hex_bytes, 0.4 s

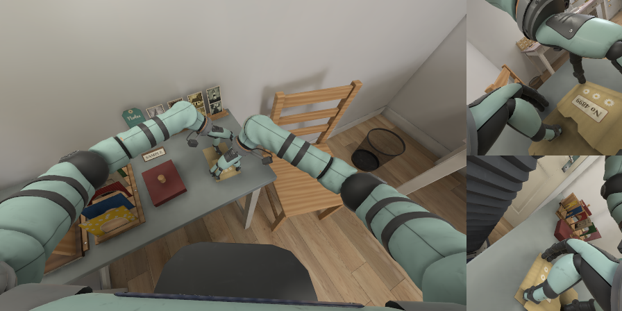R -21 564 301, -2 100 6, -92 1 -39, 62, tips 13 3 105, 18 75 106, 3 80 105. L -26 567 397, 14 97 -17, -96 9 -26, 39, tips 15 -14 104, 18 -66 106, 4 -65 106. Base. Head 2 52. Camera 582, 0 84 55, 100 0 0

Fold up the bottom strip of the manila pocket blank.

8108027AE7E08327CA31B80A7A97FD8018338017EF84A7FF8048048018068018047407DB819807800800800800800800800800800800800
